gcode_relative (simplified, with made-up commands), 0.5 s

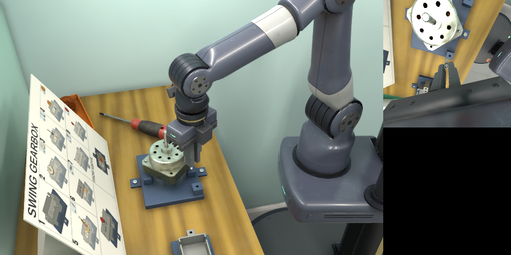R 426 187 128, -1 -1 -100, -68 -73 1, 9. Base. Camera 417 885 791, 1 -77 -63, -100 0 -1

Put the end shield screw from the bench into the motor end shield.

G91 G1 X26.4 Y-2.0 Z0.6 A-0.1 B-0.2 C-18.2 S0.2
